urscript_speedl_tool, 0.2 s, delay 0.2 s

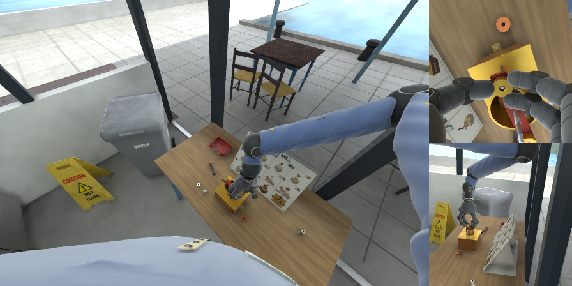R 138 784 310, -1 100 0, -95 -1 -32, 13, tips 0 -19 157, 15 17 160, -15 15 160. Camera 953, 0 77 64, 100 0 0

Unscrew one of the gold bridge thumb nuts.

speedl(in_tool([-0.007, 0.002, 0.001, 0.02, -0.01, -1.82]), a=5)
rq_move(255)
set_thumb([0.000, 0.000, 0.000])
set_index([0.000, 0.000, 0.000])
set_middle([0.000, 0.000, 0.000])
